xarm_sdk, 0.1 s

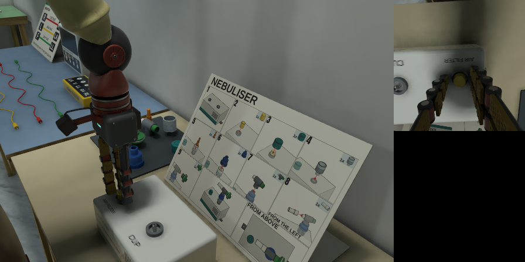R 391 -16 121, -1 0 -100, 0 100 0, 36. Camera 198 -529 550, 52 70 -49, 81 -59 1
arm.set_servo_cartesian([391.1, -16.1, 121.1, -179.7, -0.4, 179.8])
arm.set_gripper_position(233)

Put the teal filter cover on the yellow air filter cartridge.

arm.set_servo_cartesian([395.9, -13.5, 134.5, -179.7, -0.4, 179.8])
arm.set_gripper_position(329)
